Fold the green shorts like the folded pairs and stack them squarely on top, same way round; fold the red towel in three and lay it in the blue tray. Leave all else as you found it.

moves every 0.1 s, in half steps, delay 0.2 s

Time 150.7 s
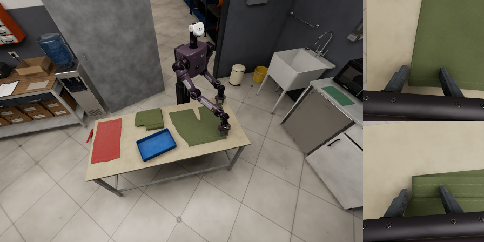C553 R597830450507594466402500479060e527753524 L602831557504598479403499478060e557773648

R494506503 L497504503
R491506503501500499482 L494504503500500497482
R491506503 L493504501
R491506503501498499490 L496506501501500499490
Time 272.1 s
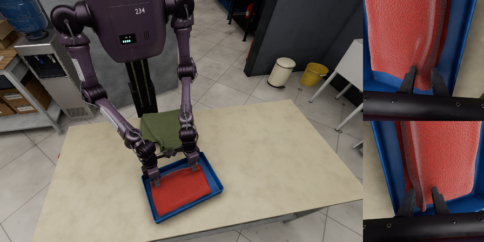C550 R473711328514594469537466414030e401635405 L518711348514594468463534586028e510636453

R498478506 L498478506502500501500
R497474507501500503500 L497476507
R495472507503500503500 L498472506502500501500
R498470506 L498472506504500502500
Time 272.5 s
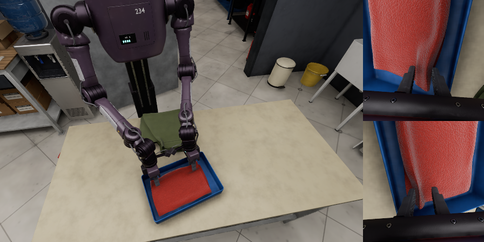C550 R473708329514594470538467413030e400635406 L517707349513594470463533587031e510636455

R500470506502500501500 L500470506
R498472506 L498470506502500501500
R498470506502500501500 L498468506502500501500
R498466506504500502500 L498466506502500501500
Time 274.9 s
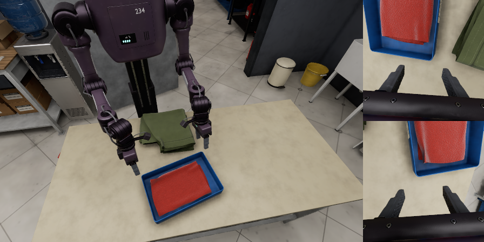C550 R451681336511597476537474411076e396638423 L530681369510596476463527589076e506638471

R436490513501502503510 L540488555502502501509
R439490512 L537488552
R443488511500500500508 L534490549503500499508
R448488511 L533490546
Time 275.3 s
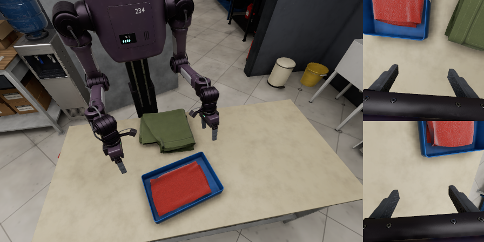C550 R436678339510597477537475410097e396638433 L539678381509597476463525589096e498638476

R454490512502502501505 L531490541500500500506
R459492509 L525492534
R467494508 L518494529
R481496505 L510496517
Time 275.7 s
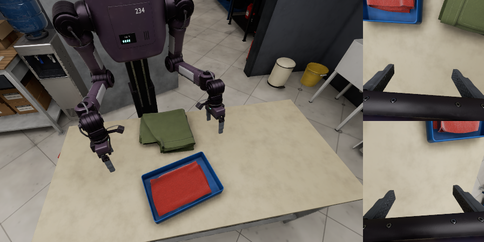C550 R424676341510597477536475410110e402638439 L547676391509597477463525590110e492638477

hold
L499498502502500501500
R499500502
hold
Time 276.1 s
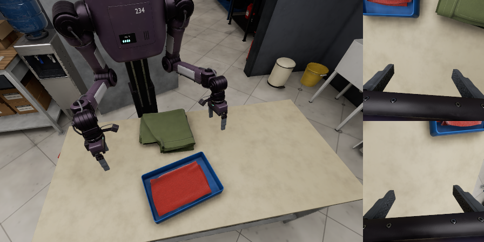C550 R420675342509597478536476410110e404637441 L549675395509597477463525590110e489637476

hold
hold
hold
R499498502
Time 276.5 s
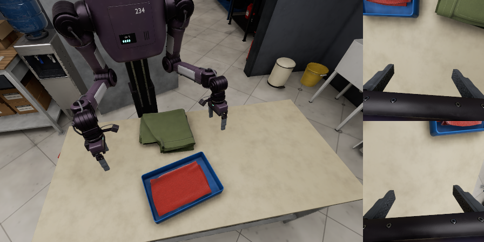C550 R420675342509597478536476410110e404637441 L549675395509597478463524590110e489637476

hold
hold
hold
hold
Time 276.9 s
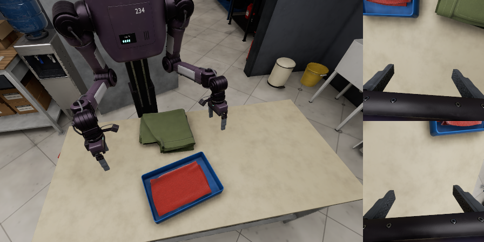C550 R420675342509597478536476410110e404637441 L549675395509597478463524590110e489637476

hold
hold
hold
hold
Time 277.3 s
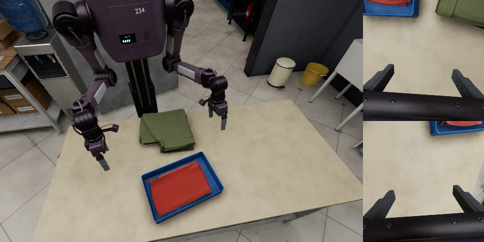C550 R420675342509597478536476410110e404637441 L549675394509597478463524590110e489637476

done
